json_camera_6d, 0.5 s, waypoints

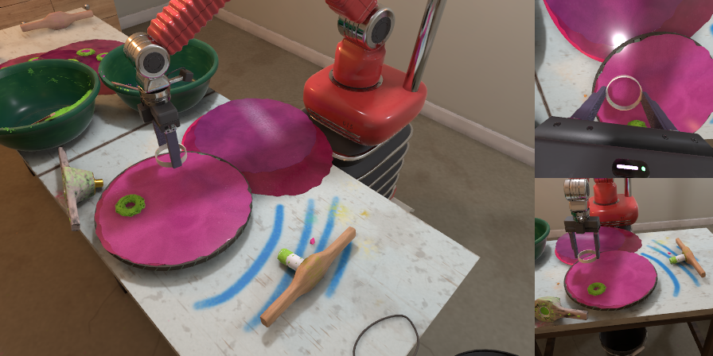R -255 -66 1012, 0 70 71, 53 60 -60, 81. Camera 782, 1 -71 -70
{"arm": {"position": [-0.255, -0.066, 1.012], "rotation": [0.847, -0.375, 0.376, 0.531, 0.603, -0.595], "gripper": 0.081}}

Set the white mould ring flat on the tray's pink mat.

{"arm": {"position": [-0.245, -0.013, 0.971], "rotation": [0.782, -0.442, 0.440, 0.624, 0.556, -0.549], "gripper": 0.073}}
